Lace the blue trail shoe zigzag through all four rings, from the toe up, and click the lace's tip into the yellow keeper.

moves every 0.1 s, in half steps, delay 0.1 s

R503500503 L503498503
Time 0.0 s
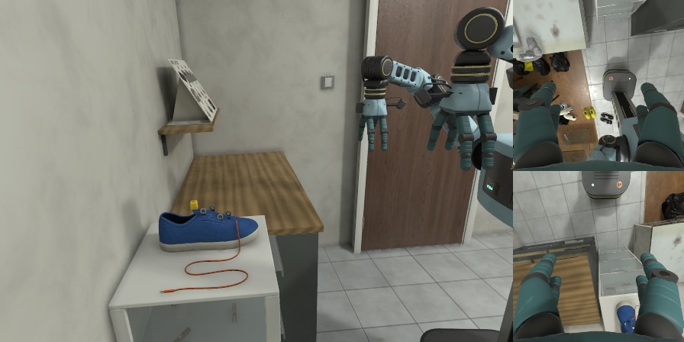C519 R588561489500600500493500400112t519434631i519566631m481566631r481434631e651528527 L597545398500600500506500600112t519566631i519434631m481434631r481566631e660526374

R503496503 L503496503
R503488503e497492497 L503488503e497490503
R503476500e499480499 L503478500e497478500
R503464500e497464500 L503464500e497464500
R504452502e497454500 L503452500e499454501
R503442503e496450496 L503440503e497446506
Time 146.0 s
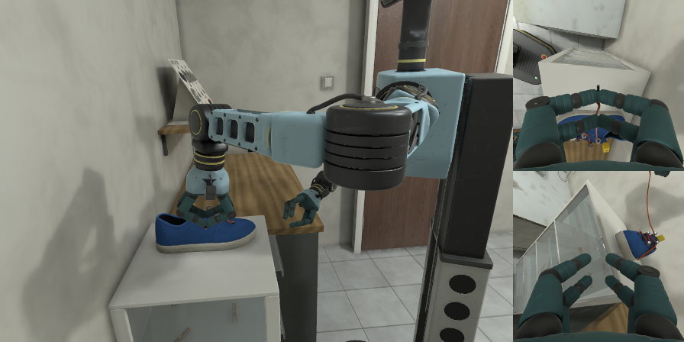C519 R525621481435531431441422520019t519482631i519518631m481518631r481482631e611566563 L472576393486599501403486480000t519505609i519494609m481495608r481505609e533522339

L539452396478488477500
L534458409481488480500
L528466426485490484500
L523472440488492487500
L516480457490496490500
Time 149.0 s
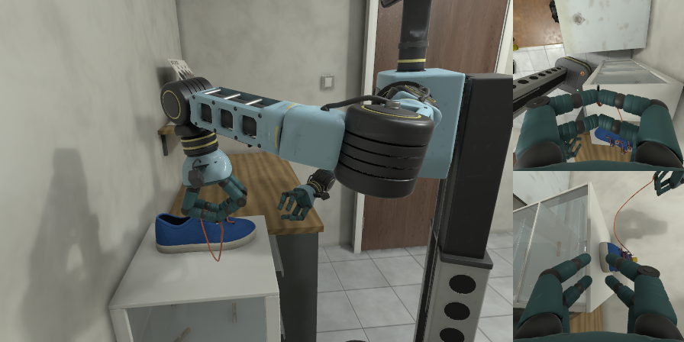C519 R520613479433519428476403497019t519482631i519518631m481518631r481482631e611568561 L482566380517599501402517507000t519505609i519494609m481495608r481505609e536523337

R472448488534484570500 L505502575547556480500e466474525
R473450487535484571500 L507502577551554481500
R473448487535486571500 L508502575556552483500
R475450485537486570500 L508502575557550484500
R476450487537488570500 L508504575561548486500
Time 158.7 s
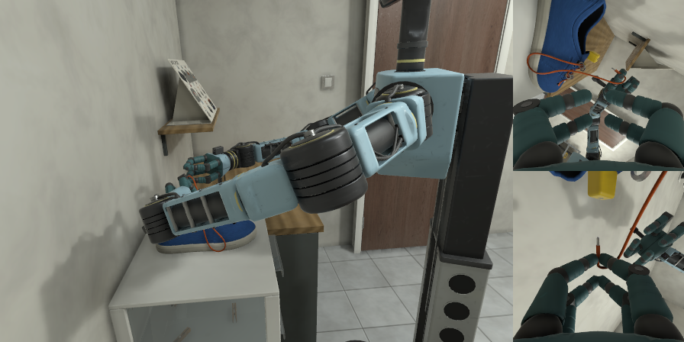C519 R451569453433498425574506433000t519493630i519507631m481505631r481495631e557563527 L458577427501528596453415525014t519515609i519485609m481485609r481516609e523532347

R501536501 L501498501499498501500
R501526501
R503514500
hold
R504502502
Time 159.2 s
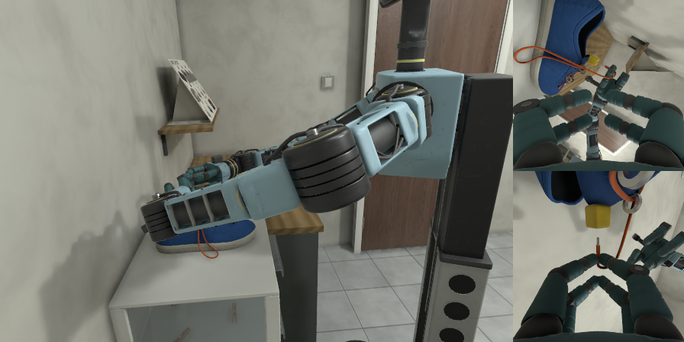C519 R450576453431500427573500431000t519493630i519507631m481505631r481495631e558565524 L458577426499529596453415525014t519515609i519485609m481485609r481516609e523532346

hold
hold
hold
hold
R506504503496500501500
R507508507493500504500
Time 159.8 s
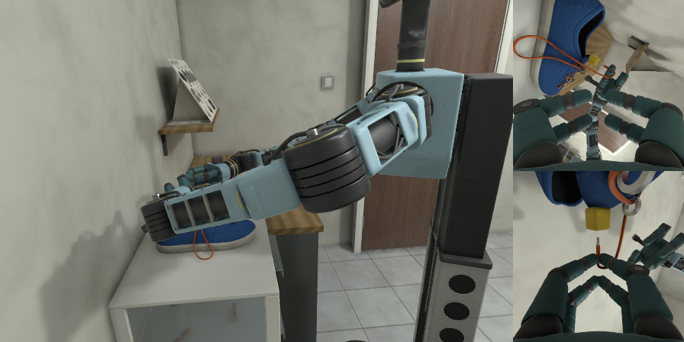C519 R450576454431500427573500431000t519493630i519507631m481505631r481495631e558566524 L458577426499529596453415525014t519515609i519485609m481485609r481516609e523532346

R507514507
R506514506
R504512502499502501500
R504512502
R504512502
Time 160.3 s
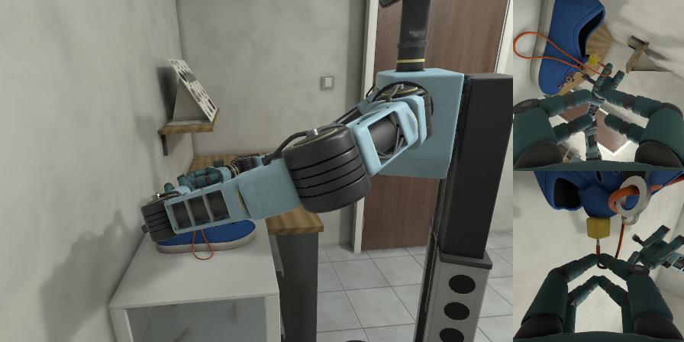C519 R451578454431496427573499431000t519493630i519507631m481505631r481495631e560568522 L458577427499529596453415525014t519515609i519485609m481485609r481516609e523532346

R503514503
R503516503
R501516501
R501516501
hold
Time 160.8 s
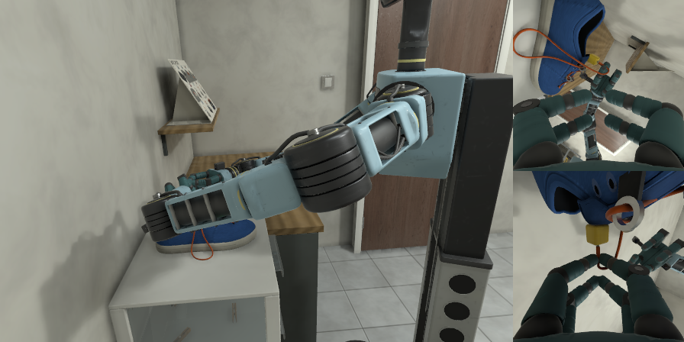C519 R451580454431495428572499431000t518493630i519507631m481505631r481495631e560569520 L458577426499529596454415525014t519515609i519485609m481485609r481516609e523532346

hold
hold
L503498503
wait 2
R503502503
R503498503
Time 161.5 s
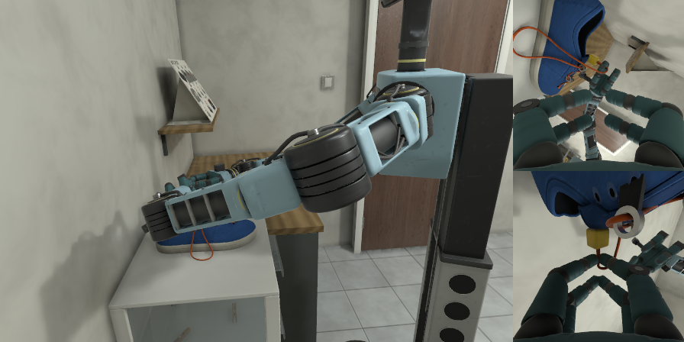C519 R451581454431496428572499431000t518493630i519507631m481505631r481495631e560569519 L458577427499529596454415525014t519515609i519485609m481485609r481516609e523532346

R501496504
R503494503
hold
hold
hold
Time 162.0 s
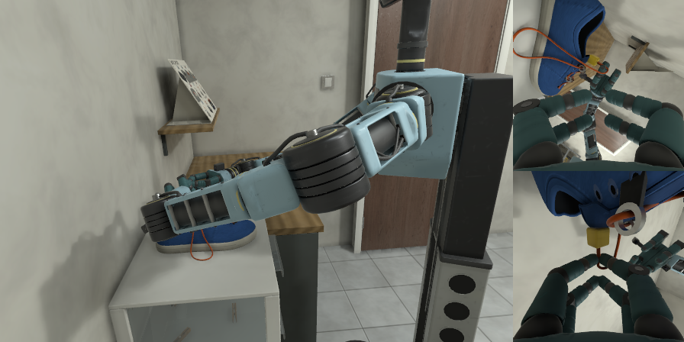C519 R451581454431496428572499431000t519493630i519507631m481505631r481495631e560569520 L457577427499529596453415525014t519515609i519485609m481485609r481516609e523532346

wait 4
R504496502
hold
hold
Rt500527482i500460466m500462467r500538467
Rt500519488i500469477m500471478r500529478
Rt500502497i500492493m500494494r500506494
Rt500489501i500510500m500513500r500487500
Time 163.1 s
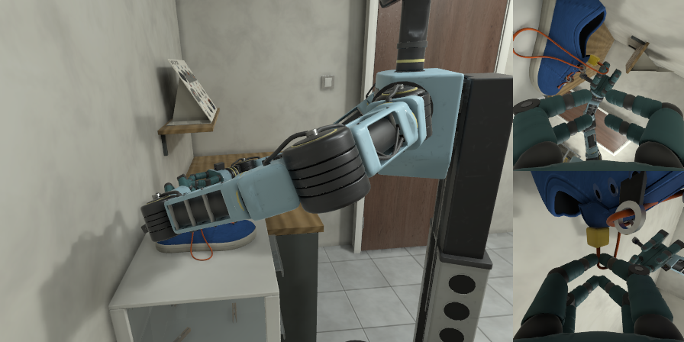C519 R451580454431496428572499431000t519493630i519507631m481505630r481495630e560569521 L458577427499529596453415525014t519515609i519485609m481485609r481516609e523532346

Rt500487501i500513500m500514501r500486501
Rt500487502i500514502r500487502
Rt500495501i500507501m500507501r500493501
hold
R506498503t500502500
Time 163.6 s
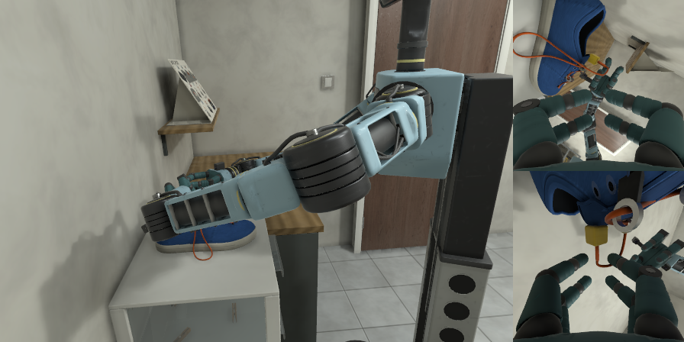C519 R451580454431496428572499431025t519479631i519520631m481519631r481481631e560569521 L458577427499529596453415525014t519515609i519485609m481485609r481516609e523532346

R513494510
R522492520
R530486532
R539482540
R548472548
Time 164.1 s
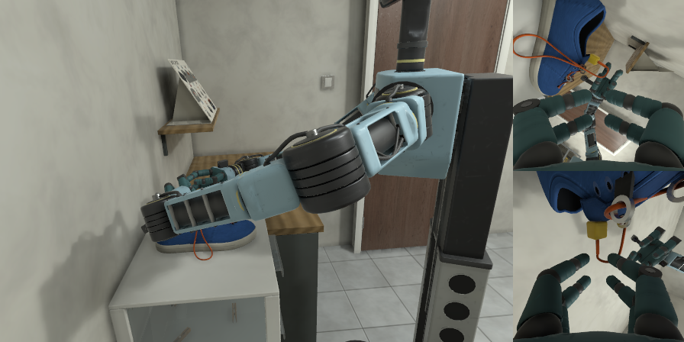C519 R454579458431496428572499431024t519480631i519520631m481519631r481481631e562570525 L458577427499529596453415525014t519515609i519485609m481485609r481516609e523532346

R555462555
R561454558
R562450559
R555454555
R547462546
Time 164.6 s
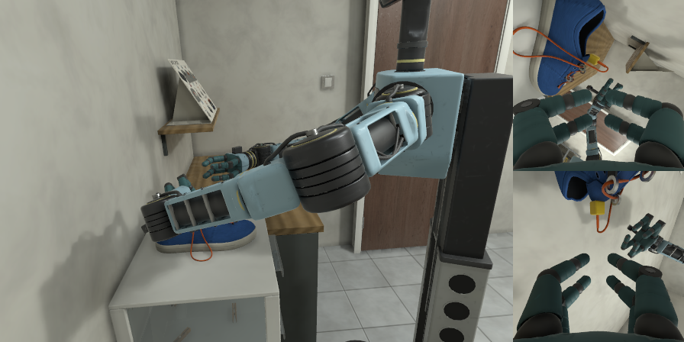C519 R465571469430497428572499430023t519481631i519520631m481519631r481481631e571568542 L458577427499529596453415525014t519515609i519485609m481485609r481516609e523532346

R535470533
R524478525
R514488514
hold
R506496503
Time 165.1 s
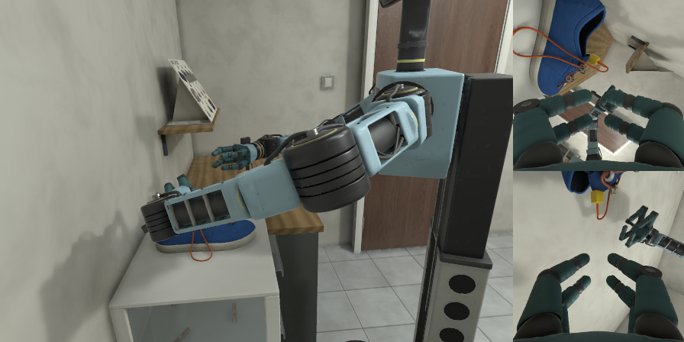C519 R471566475431497428572499431023t519481631i519520631m481519631r481481631e576565551 L458577427499529596453415525014t519515609i519485609m481485609r481516609e523532346

hold
hold
hold
hold
hold
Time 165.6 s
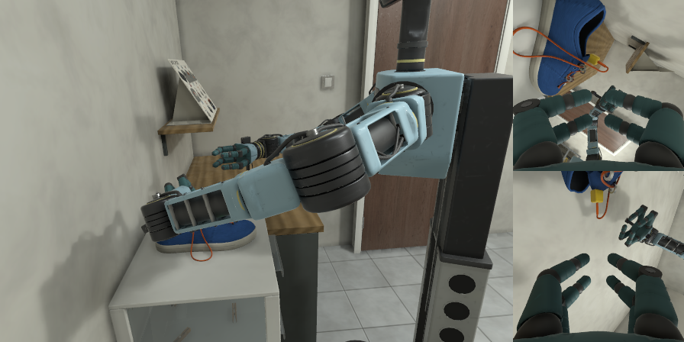C519 R471566475431496428572499431023t519481631i519520631m481519631r481481631e577565551 L458577427499529596453415525014t519515609i519485609m481485609r481516609e523532346

hold
hold
hold
hold
hold
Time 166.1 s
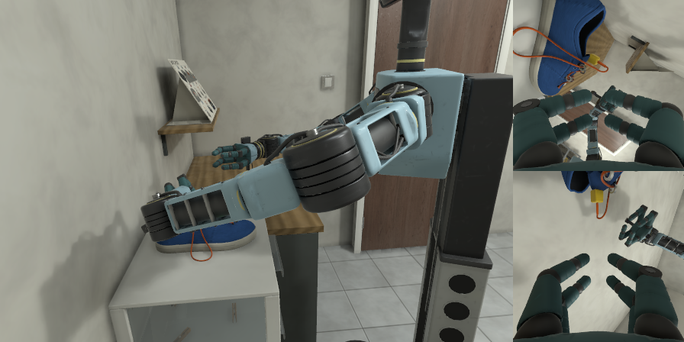C519 R471566475431496428572499431023t519481631i519520631m481519631r481481631e577565551 L458577427499529596453415525014t519515609i519485609m481485609r481516609e523532346

done
